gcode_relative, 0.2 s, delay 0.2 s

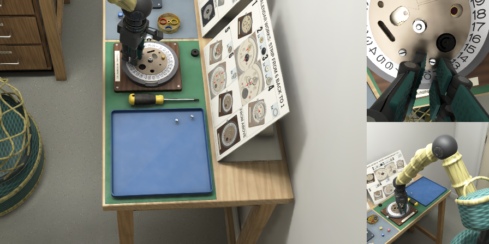R 656 -245 57, -6 5 -100, -66 -75 0, 17. Camera 477 -1299 1396, 18 50 -85, 97 -23 7

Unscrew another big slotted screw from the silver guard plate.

G91 G1 X1.8 Y0.5 Z0.0 A0.0 B0.0 C-5.5 S0.9
